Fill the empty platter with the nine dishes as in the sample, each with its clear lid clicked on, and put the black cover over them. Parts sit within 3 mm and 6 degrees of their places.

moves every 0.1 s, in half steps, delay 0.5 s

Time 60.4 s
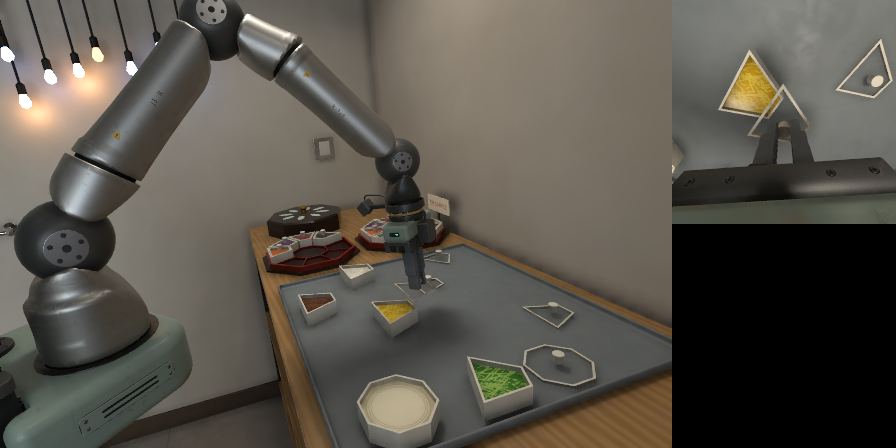C516 R524580414508600495556500583014e454459411

hold
hold
R500516500500498500500
R502532500
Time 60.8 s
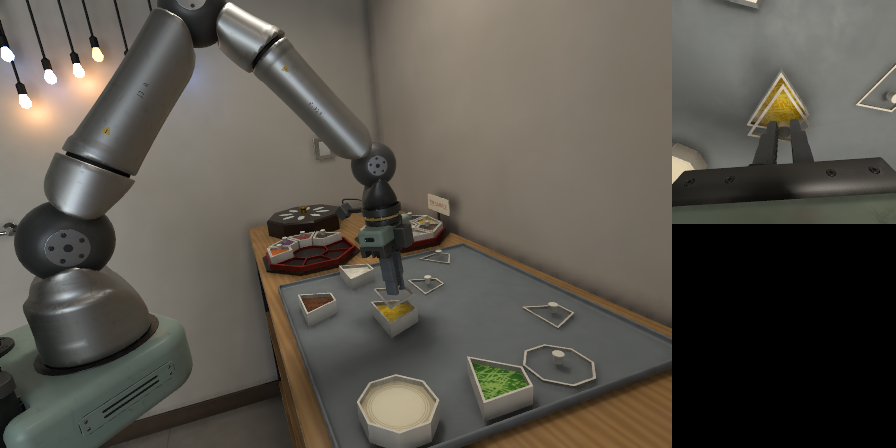C516 R517580412508600495557500582014e451456410

R502532500500498500500
R500524500
R498526500
R500528502
R500524500
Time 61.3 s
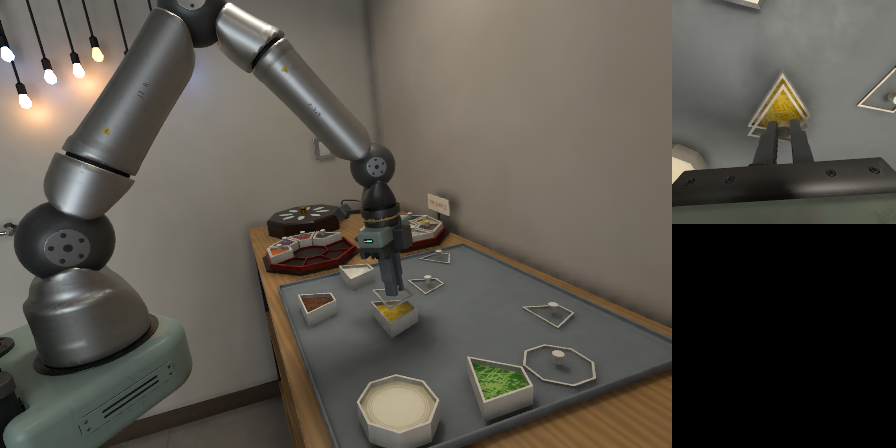C516 R517583412508600495556500583014e453457411

R500520500
R500510500
R500498500
R500484500
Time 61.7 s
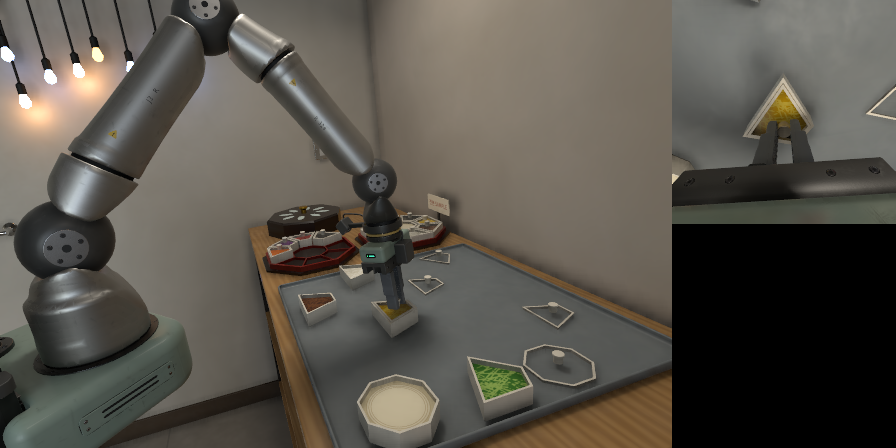C516 R517587412508600495556500583014e455459412

R500472500
R500478500
hold
hold
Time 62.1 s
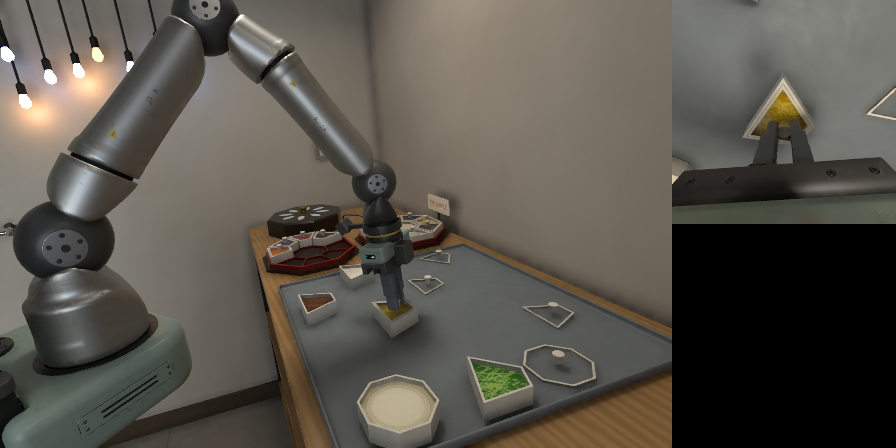C516 R517587412508600495556500583014e455459411

hold
R500484500
R500466502
R496454511500492500500
